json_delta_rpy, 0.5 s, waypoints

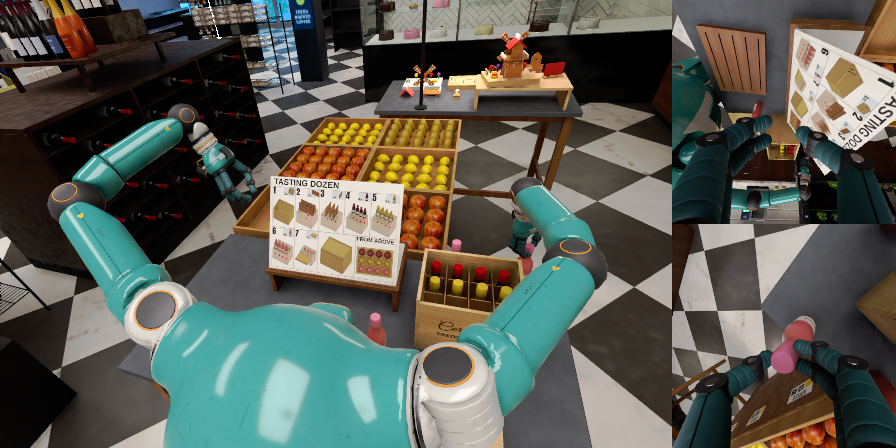R 645 -430 177, 23 -24 -94, -68 66 -33, 20, tips 0 -19 145, 12 18 146, -12 18 146. L 435 316 427, 1 -49 -87, 100 1 1, 26, tips 0 22 146, 12 -21 147, -12 -21 147. Base. Camera -211 -205 902, 73 31 -61, 31 -94 -11

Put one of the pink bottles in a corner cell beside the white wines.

{"right": {"position": {"x": 0.0, "y": 0.0, "z": 40.0}, "rotation": {"roll": -0.2, "pitch": -0.2, "yaw": -0.6}, "grip": 0.03, "thumb": {"thumb_x": 0.0, "thumb_y": 25.3, "thumb_z": -12.4}, "index": {"index_x": 0.0, "index_y": -21.4, "index_z": -8.9}, "middle": {"middle_x": 0.0, "middle_y": -21.5, "middle_z": -8.9}}, "left": {"position": {"x": 0.4, "y": -0.7, "z": 0.6}, "grip": 0.21, "thumb": {"thumb_x": 0.0, "thumb_y": 0.0, "thumb_z": 0.1}, "index": {"index_x": 0.0, "index_y": -0.3, "index_z": 0.1}, "middle": {"middle_x": 0.0, "middle_y": -0.3, "middle_z": 0.1}}, "base": {"forward": -1.0, "left": 0.0, "turn_left": 0.0}}
